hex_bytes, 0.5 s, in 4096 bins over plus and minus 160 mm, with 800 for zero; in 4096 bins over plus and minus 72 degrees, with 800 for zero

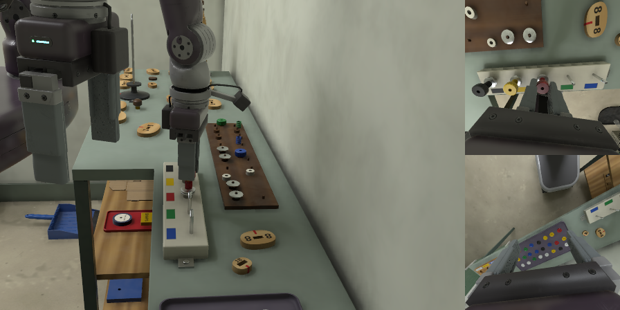R -136 178 422, 0 100 0, 20 0 98, 94. L -60 360 775, -1 100 0, -12 0 -99, 25. Base. Camera 442, 2 39 92, 100 -5 0

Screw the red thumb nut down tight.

8008008008008008000008038048037FB7FD4C593B800800800
